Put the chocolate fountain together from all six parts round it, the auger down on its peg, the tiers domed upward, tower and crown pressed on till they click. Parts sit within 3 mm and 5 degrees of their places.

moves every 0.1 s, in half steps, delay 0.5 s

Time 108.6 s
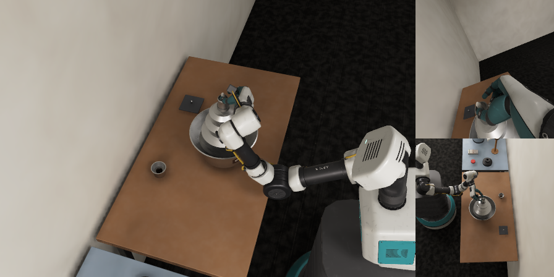C552 R502766498438554557568500573013t515527625i515567626m506544574r490540566l478538559e542813438

R448476466
R449480474
R467486486
R488492493
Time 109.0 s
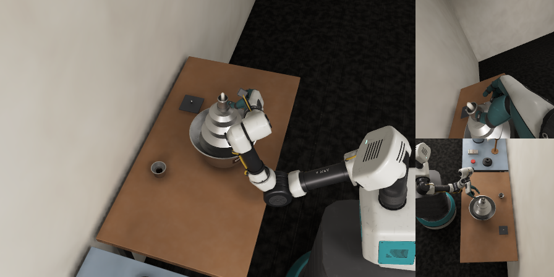C552 R507761490438554557568500573030t515515625i515578626m506544574r490540566l478538559e540810430

hold
R502496498500498500500
hold
hold
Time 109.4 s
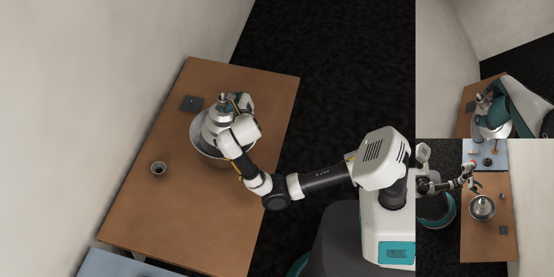C552 R496757484438554557568500574034t515513625i515580626m506544574r490540566l478538559e537804425

B501504498
B503514492
B506526485
R499494488 B509539478
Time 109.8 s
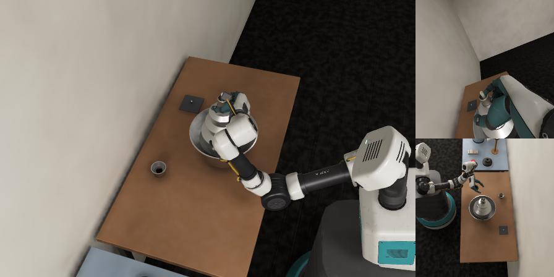C552 R495757483438554557567500574034t515513625i515580626m506544574r490540566l478538559e537804425

B511548473
B513555468
B514559466
B515561465
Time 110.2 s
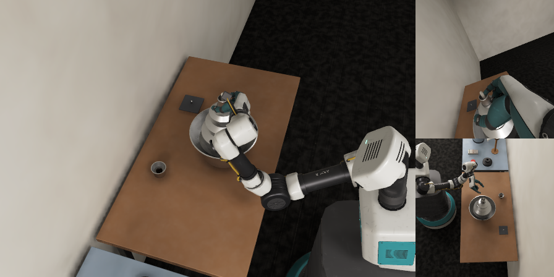C552 R496757483438554557568500573034t515513625i515580626m506544574r490540566l478538559e536804421

B514560465
B514557466
B512551471
B510542476
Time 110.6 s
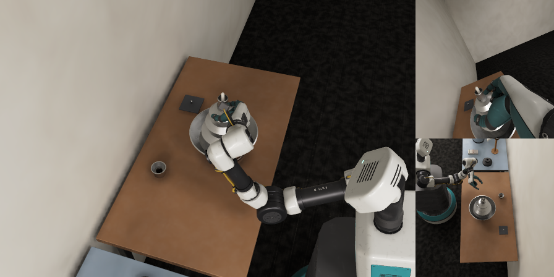C552 R496757472444554563574500567034t515513625i515580626m506544574r490540566l478538559e531804407

B507532481
B504520488
hold
hold
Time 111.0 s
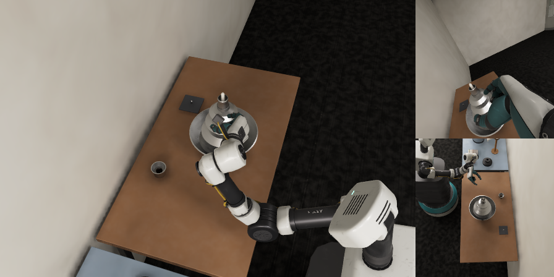C552 R495757460451554568581500559034t515513625i515580626m506544574r490540566l478538559e524804394

hold
hold
hold
hold
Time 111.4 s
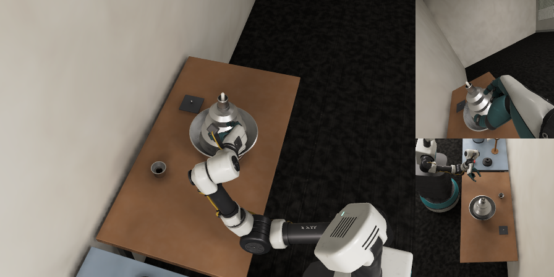C552 R494757454454554571584500555034t515513625i515580626m506544574r490540566l478538559e520804388

hold
hold
hold
R480508499500496500500t500490500i500510500
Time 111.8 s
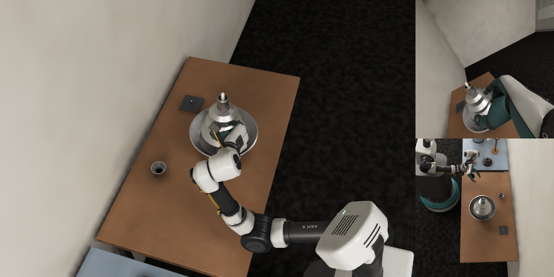C552 R495757456454554570584500555034t515513625i515580626m506544574r490540566l478538559e521804388

R456522502500494500500
R436540507500494500500
R426554509
R426564511500496500500
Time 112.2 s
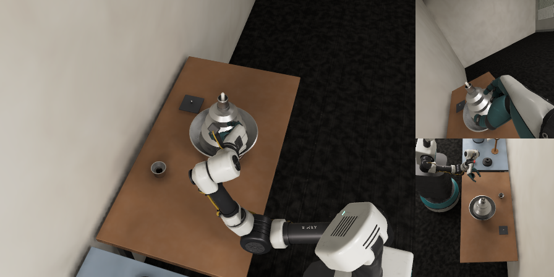C552 R495757455454554570584500555034t515513625i515580626m506544574r490540566l478538559e521804388

R430566511500492500500
R437572513500490502500
R441576513500490502500
R447580513500486500500
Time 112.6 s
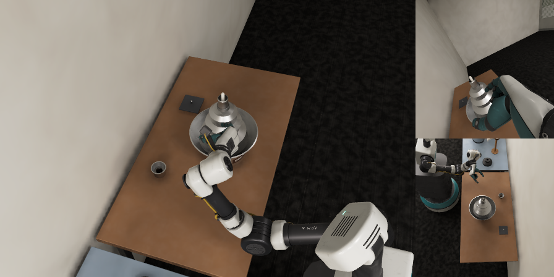C552 R484764457452554569582500558048t515504625i515589626m506544574r490540566l478538559e521806387

R453582512500484500500
R459586514500480500500
R463586516500478500500
R467590516500476500500
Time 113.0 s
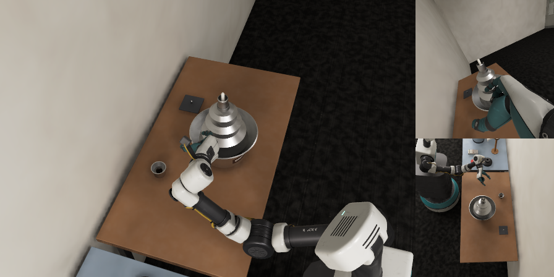C552 R469780460448554566579500562049t515503625i515590626m506544574r490540566l478538559e524811387

R473592515502474500500
R479594515502470500500
R481588517500470500500
R485572515500472500500
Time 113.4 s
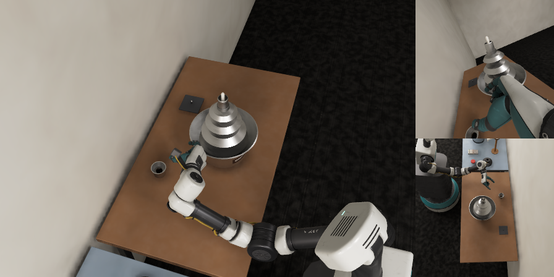C552 R458799463440554559570500571049t515503625i515590626m506544574r490540566l478538559e529819387

R490552510500478500500
R492534508500484500500
R492518504500490500500
hold
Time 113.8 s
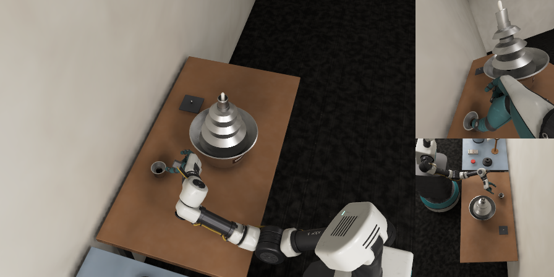C552 R451820467430554546554500584049t515503625i515590626m506544574r490540566l478538559e537828390

hold
hold
hold
hold
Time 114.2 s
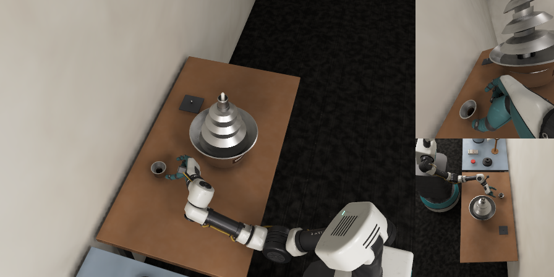C552 R449831469424554535541500591049t515503625i515590626m506544574r490540566l478538559e541831392

R486508505
R470518511500498502500
R465524514
R465524514
R465522512
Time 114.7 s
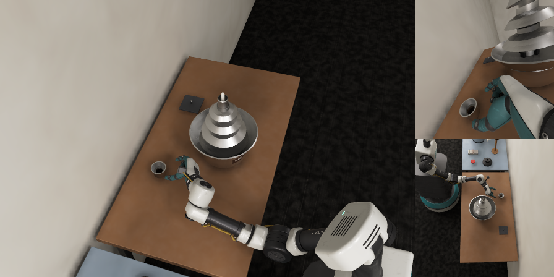C552 R448832469423555534540500591049t515503625i515590626m506544574r490540566l478538559e541831392

R468518509t500504500i500496500
R476514509
R484508507
R494502502t500503500i500496500
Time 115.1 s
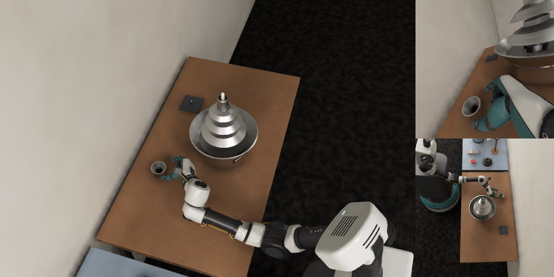C552 R442837472423554533540500592049t515503625i515590626m506544574r490540566l478538559e537827396

R500496498t500503500i500496500
Rt500503500i500496500
Rt500503500i500496500
Rt500503500i500496500
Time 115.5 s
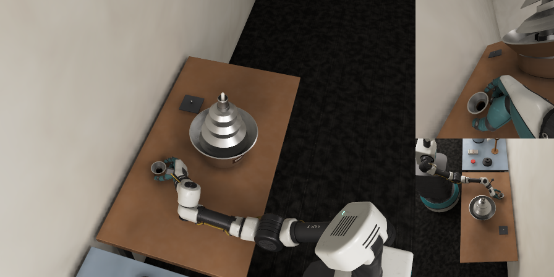C552 R435841475423554533540500592044t515506625i515586626m506544574r490540566l478538559e533820399

Rt500503500i500495500
Rt500503500i500495500
Rt500504500i500495500
Rt500499500i500499500
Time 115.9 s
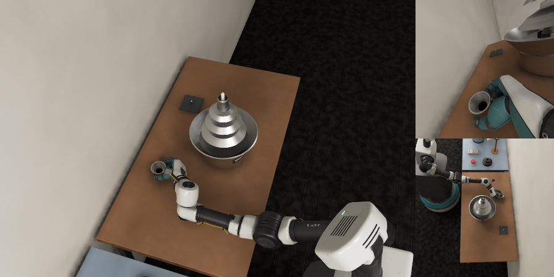C552 R435842475423554533540500592039t515509625i515582626m506544574r490540566l478538559e532820399

Rt501507500i501492499m500500499r500500499l501501500
Rt501515498i501484497m500500497r500500497l501501498
Rt501523496i502478495
Ri502480495m500500497r500500497l501500497
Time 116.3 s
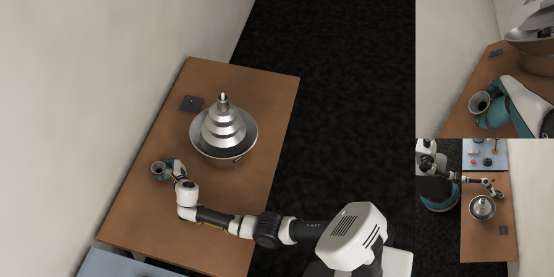C552 R435842475423554533540500592033t515512625i515577626m506544574r490540566l478538559e532820399

Rt501524496i503477495m500500497r500500497
Rm500500497l501500498
Rm500500497r500500497l500500498
R502492498i503477494m500500497l500500498
R504472498
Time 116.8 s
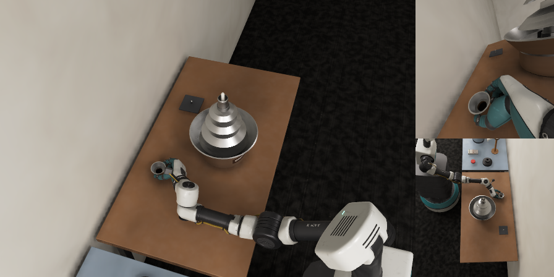C552 R435842475423554533540500592030t515514624i515575625m506544571r490540564l479539557e532820399

R506446496502500500500m500500497r500501497l500501498
R514422493
R522406495
R528396497500502500500t502524495m500501498r500501498l500501499
R530396497
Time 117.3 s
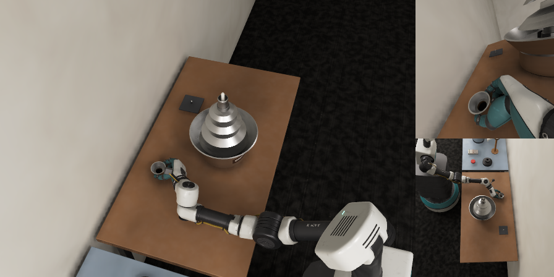C552 R435841475423554533540500592030t514514625i515575626m506544567r490540560l479539554e532820399

R534398498500502500500
R536400500t503523496r499502499l500501499
R540400504
R542400506500502500500
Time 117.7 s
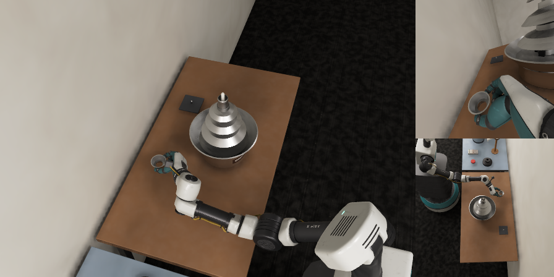C552 R438824475423554534540500592030t514514625i516574625m506544564r490541557l479540552e532820397

R547404510
R549406512
R553408514
R557410517
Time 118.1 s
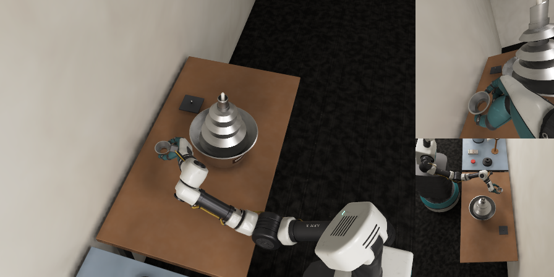C552 R445803475423554534541500591031t515514624i516574625m506545563r490542556l478542551e531818399

R559414521
R563418523
R567424527
R572428533
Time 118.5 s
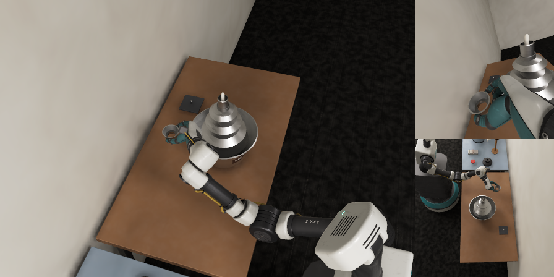C552 R456783478423554535541500591031t516514624i516574625m506545563r490543556l478542551e529812404

R574436539500500498500
R578444542
R582456546502498500500
R582472550
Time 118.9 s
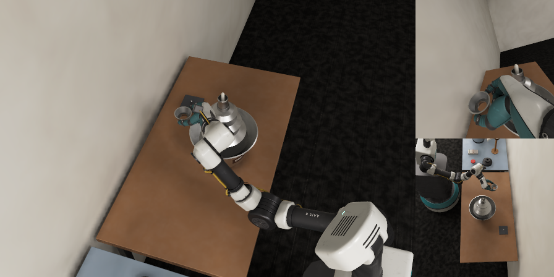C552 R469766483423554535541500591031t516514624i516574625m506545563r490543556l478542551e530805414

R570490545500498500500
R554508534500498500500
R529528517500498500500
R510538504
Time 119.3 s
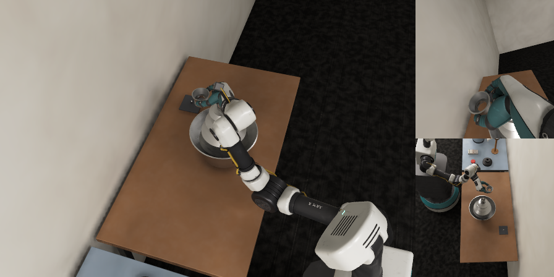C552 R485753492424555535541500591031t516514624i516574625m506545563r490543556l478542551e537799427

R502536498
R500524496
R502510496
hold
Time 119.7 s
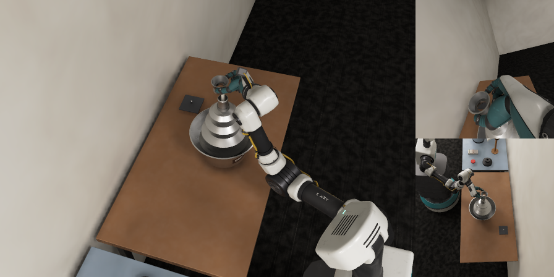C552 R499754501423554533540500592031t516514624i516574625m506545563r490543556l478542551e550802438

R502496498
hold
hold
hold
